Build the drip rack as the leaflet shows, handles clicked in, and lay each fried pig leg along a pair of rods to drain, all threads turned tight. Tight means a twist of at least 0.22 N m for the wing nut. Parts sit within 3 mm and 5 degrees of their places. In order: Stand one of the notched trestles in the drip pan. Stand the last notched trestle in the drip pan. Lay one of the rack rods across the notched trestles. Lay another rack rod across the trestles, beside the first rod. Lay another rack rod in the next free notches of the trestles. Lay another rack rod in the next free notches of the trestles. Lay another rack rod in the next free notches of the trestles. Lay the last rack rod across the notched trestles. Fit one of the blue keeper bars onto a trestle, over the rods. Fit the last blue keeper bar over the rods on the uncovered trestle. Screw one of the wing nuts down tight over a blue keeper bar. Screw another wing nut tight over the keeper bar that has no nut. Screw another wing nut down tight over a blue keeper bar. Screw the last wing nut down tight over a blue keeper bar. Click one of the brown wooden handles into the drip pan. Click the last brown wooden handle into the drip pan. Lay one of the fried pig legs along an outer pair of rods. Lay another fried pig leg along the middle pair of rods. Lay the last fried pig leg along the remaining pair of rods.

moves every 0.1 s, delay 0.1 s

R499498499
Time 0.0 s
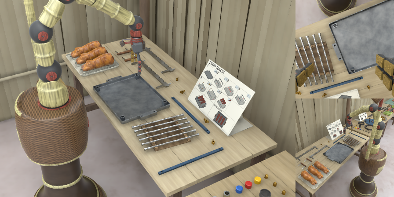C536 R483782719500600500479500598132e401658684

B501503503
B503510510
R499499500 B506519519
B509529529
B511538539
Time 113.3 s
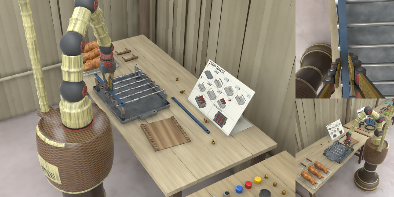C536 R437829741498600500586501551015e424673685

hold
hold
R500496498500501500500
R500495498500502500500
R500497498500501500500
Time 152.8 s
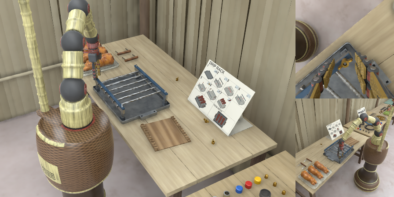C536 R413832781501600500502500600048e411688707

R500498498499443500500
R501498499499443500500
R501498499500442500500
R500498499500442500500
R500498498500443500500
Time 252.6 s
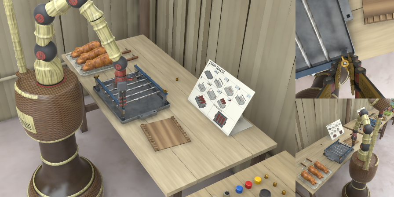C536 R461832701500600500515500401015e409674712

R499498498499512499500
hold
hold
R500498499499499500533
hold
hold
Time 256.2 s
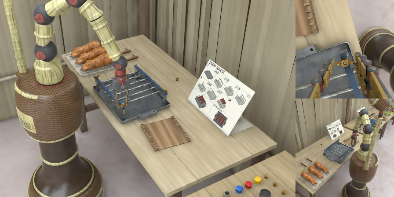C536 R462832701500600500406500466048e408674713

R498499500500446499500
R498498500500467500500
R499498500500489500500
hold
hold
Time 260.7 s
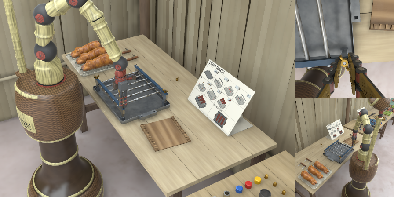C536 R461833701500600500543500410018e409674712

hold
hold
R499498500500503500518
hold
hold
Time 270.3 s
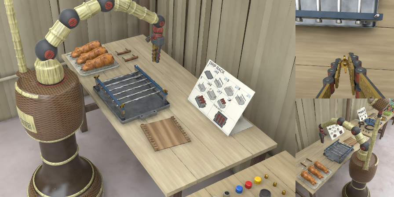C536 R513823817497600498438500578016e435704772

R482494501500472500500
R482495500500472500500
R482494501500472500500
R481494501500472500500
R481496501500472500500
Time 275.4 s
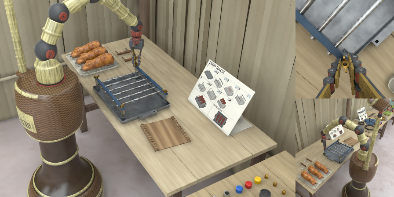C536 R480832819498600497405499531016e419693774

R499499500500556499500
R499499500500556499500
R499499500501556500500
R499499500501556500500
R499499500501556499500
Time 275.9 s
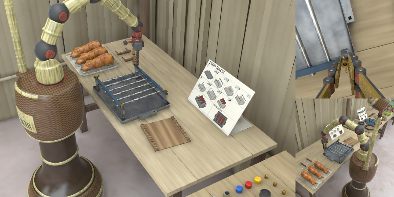C536 R480832819497600500481499598015e420692773

R499499501501556499500
R500499501501556499500
R500499501501556500500
R500499501501556499500
R500499501501556499500
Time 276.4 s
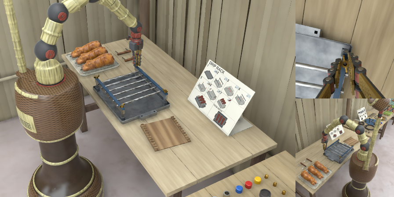C536 R479832820499600504577498564015e419691772

R500499500501556499500
R501499500501556499500
R501499500501557499500
R501499500501553499500
R501499500501532499500
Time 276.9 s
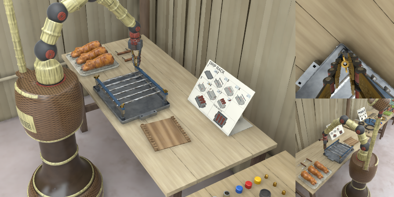C536 R480832820504600503593498464015e417690773

R500499499500511499500
R500499499
hold
R500499499500499499532
hold
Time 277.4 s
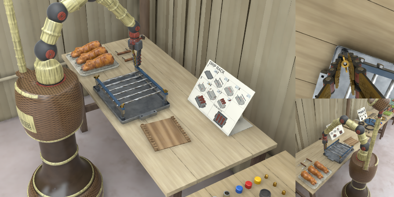C536 R480832820505600502579498438015e417690773

hold
R500499499500498500500
hold
R499498499500498500500
R499497499500496499500
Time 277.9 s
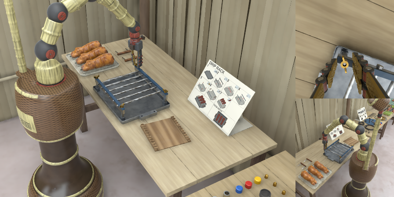C536 R480832820505600502580498440041e417690773

R499497500499491499500
R499496500499484500500
R499497500498468500500
R500498499498452499500
R499498499498445499500
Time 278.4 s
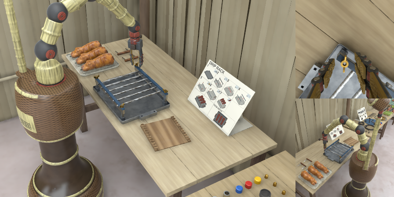C536 R480832820505600502597496475048e417690773

R499498499497444500500
R499498499497444500500
R499499499497444501500
R499499499498444501500
R499498499498444501500
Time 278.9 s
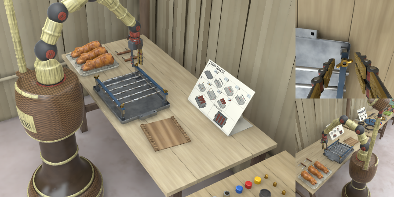C536 R480832820503600501569497572048e417690773

R499498498498444501500
R499499499498444501500
R499499499499444501500
R499498499500444501500
R499498499500444500500
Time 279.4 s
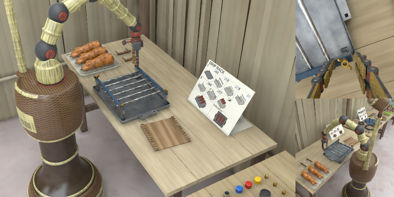C536 R480832820501600500470500595048e418691774

R499498499499444500500
R499498500499444500500
R500498500500444500500
R500499499500444500500
R499498499500444500500
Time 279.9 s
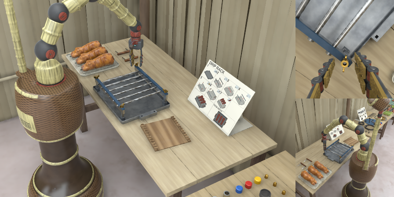C536 R480832820501600500402501520048e418691774

R499498499500444500500
R499498500500444500500
R499499500499444500500
R499498500499444500500
R499498499500444500500
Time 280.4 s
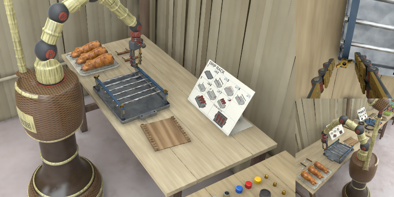C536 R480832820501600499435500424048e418691774

R499498499500444500500
R499498499500444500500
R500498500500448500500
R500499499500468500500
R499499499500489500500
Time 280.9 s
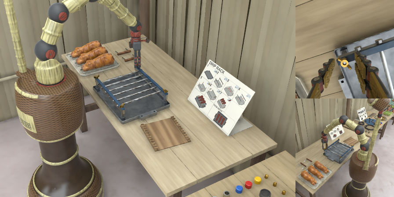C536 R480832820501600500528500404048e418690774

hold
hold
R499498500500499500461
R499498500500498500500
R499498501500498500500
hold
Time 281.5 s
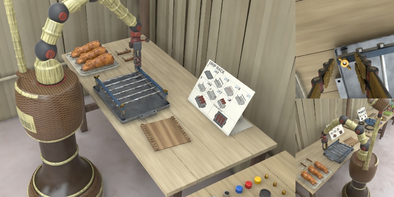C536 R480832820501600500534500406048e418691774

hold
R500498499500501500500
R500498499500506500500
R499498499500513499500
R499498500501531499500
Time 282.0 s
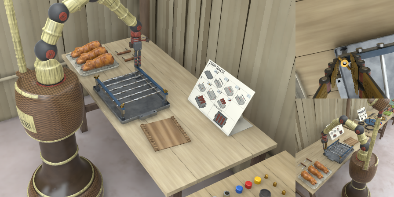C536 R480832820501600499531499405023e419691774

R499498499501549500500
R499498499500557500500
R499498498500558500500
R499498498501558500500
R499498498501558500500
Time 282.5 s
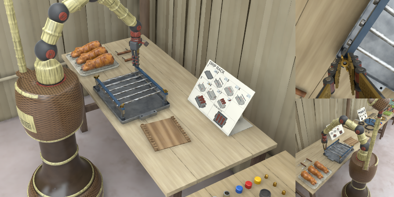C536 R480832820501600500448500414015e418691774

R499498499500558500500
R500498499500558500500
R500498499501558500500
R499498499501558500500
R499498499501559500500
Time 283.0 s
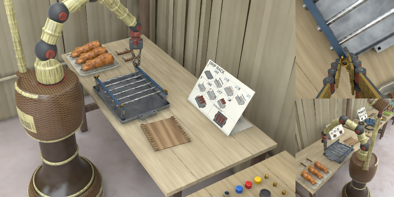C536 R480832820501600499400501507015e418691774

R500498499501559500500
R500498499501558500500
R500498499501558499500
R500498500501558499500
R500498500501558499500
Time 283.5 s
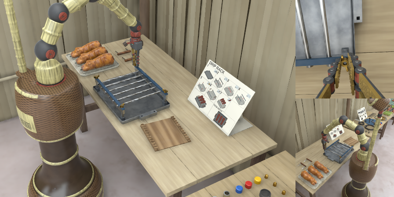C536 R480832820501600499462501592015e418691774

R500498500501558499500
R499498500501558499500
R499498500501558498500
R500498500501558498500
R500498500501558499500
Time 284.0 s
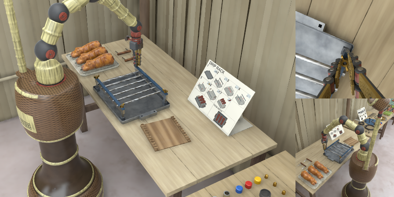C536 R480832820500600499565500576015e419691774

R500498500501558499500
R500498500501558498500
R500498500501558498500
R500498500501558499500
R500498499500555499500
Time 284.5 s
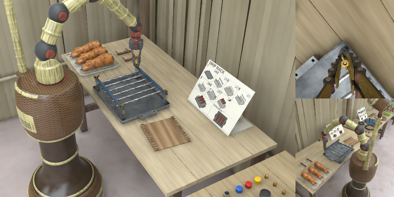C536 R480832820500600500597500477015e419691774

R500498499500534499500
R500498499500512499500
hold
hold
R500498499500499499533
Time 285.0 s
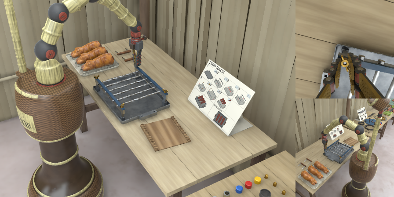C536 R480832820500600500572500431015e419691774

hold
R500498499500498499500
hold
R500498499500497499500
R499499499500496499500
R498499499500491500500
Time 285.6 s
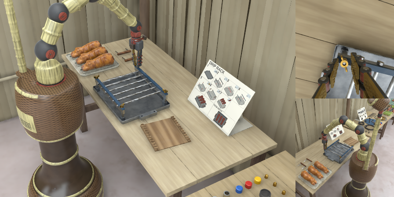C536 R480832820501600500575499434034e418691774

R498498499500484500500
R499498499500467500500
R499498499499451500500
R499498499499444500500
R499498500500443500500
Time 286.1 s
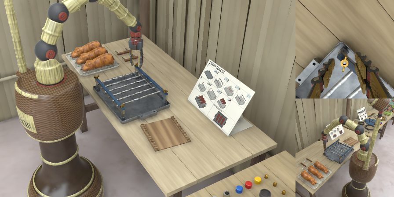C536 R480832820501600500599499487048e418691774

R499499500500442500500
R499499499499442500500
R499498499499443501500
R499498499499443501500
R500498499500442500500
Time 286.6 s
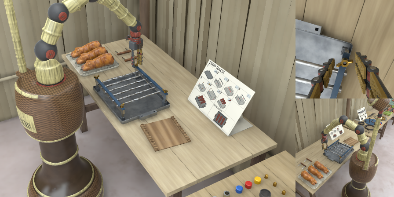C536 R480832820501600499557500582048e418691774

R499498499500442500500
R499498499500443500500
R499499500500443500500
R500499500499442500500
R500498499499442500500
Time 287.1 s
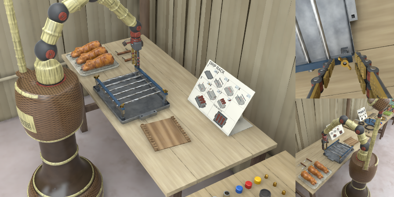C536 R480832820501600500453500588048e418691773

R499498499500443500500
R499498499500443500500
R499498499499442500500
R499498500499442500500
R499499500500443500500
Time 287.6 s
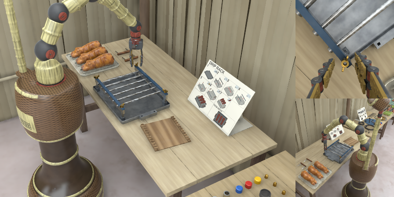C536 R480832820501600500400501499048e418691774

R499498500500443500500
R499498499499442500500
R499498499499442500500
R499499499500443500500
R500498500500443500500
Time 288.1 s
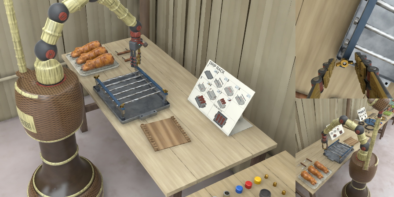C536 R480832820501600499455500411048e418691774

R500498499500443500500
R499498499500446500500
R499498499500466500500
R499498500
hold
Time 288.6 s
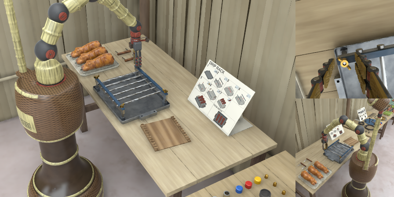C536 R480832820501600500537500407048e418690773

hold
R499498500500499500460
R499498500500498500500
R499499500500498500500
hold
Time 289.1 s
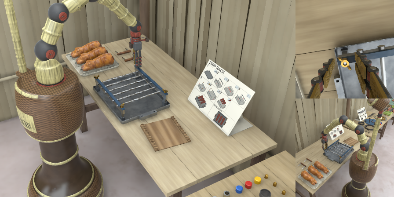C536 R480832820501600500538500408048e418691774

hold
R499498499500501500500
R499498499500505500500
R499498501500513500500
R500498501500532499500
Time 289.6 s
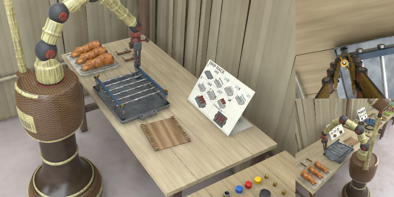C536 R480832820501600500534500406017e419691774

R499498499501549499500
R499498499501557499500
R500498499501559500500
R500498499501559500500
R500498499500558500500
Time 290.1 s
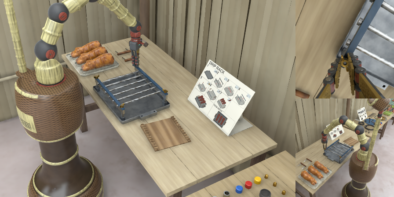C536 R480832820501600500442501418015e418691774

R499498499501558500500
R499498499501559500500
R499498499501559500500
R499498499501559500500
R499498499501559500500
